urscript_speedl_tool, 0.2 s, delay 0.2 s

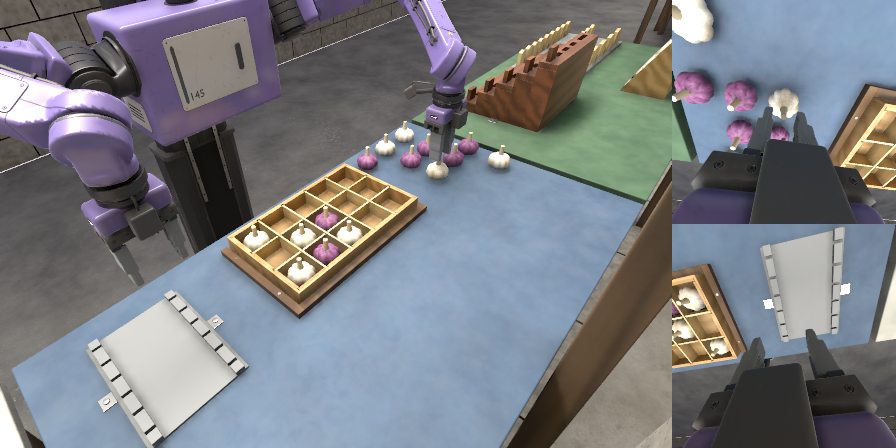R -282 409 399, 0 100 0, -69 0 -72, 60. L 225 510 829, 0 100 0, -69 0 -73, 32. Base. Camera 582, -3 66 75, 100 5 0

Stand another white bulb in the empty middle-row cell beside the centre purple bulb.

speedl(in_tool([0.000, 0.000, 0.000, 0.00, 0.00, 0.00]), a=5) # right
rq_move(92) # right
speedl(in_tool([0.000, 0.001, 0.013, 0.00, 0.00, 0.00]), a=5) # left
rq_move(168) # left
set_base([0.000, 0.000, 0.00])
